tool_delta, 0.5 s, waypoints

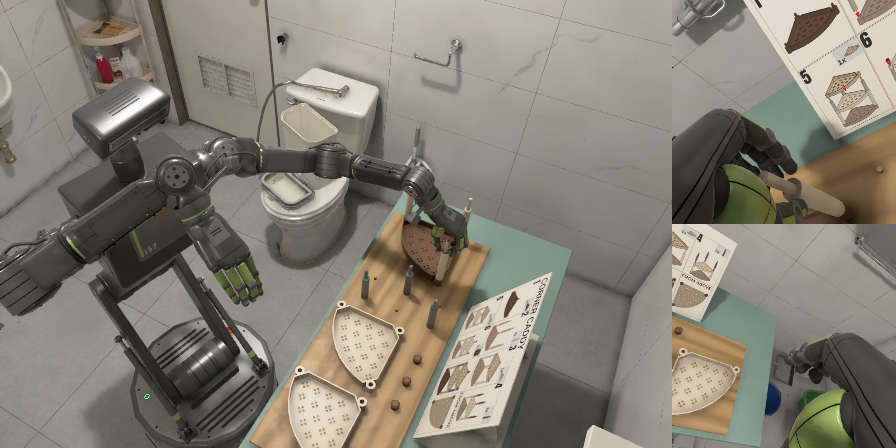R -183 846 624, 0 100 0, 72 0 -70, 96, tips 15 -12 123, 21 106 124, 4 106 125, -13 107 122, -28 104 102. L 301 1171 947, 0 100 -4, -93 1 36, 22, tips 15 -27 125, 21 -64 126, 4 -64 125, -13 -59 122, -27 -61 109. Base. Camera 1338, 0 75 66, 100 0 0

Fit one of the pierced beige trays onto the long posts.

R499500500500500500500 L545534440515496495519t500510500i500490500m500489500r500484499l500484500 B500500500
